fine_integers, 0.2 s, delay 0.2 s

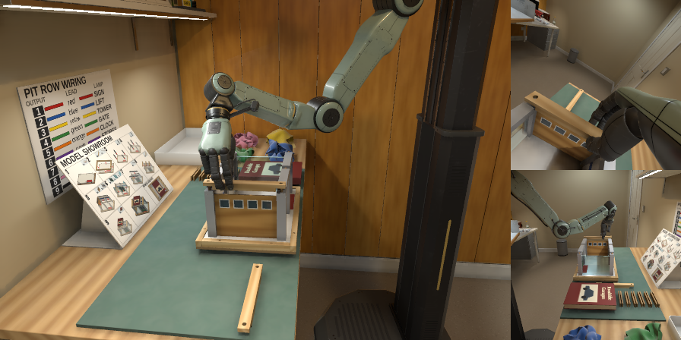R 571 349 209, -10 5 -99, 11 99 4, 18, tips 19 38 148, 31 75 150, 8 75 149, -14 52 68. Base. Camera 431 1238 581, 7 -93 -36, -100 -6 -3
57121,34920,20907,-1615,-30340,-702,1826,1920,3767,14811,3057,7460,15008,784,7545,14904,-1352,5218,6760,0,0,0

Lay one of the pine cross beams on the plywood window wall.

57034,34983,20722,-1612,-30345,-691,382,2240,6117,13958,2872,6181,14592,708,6578,14471,-1350,5226,6762,5,0,-1
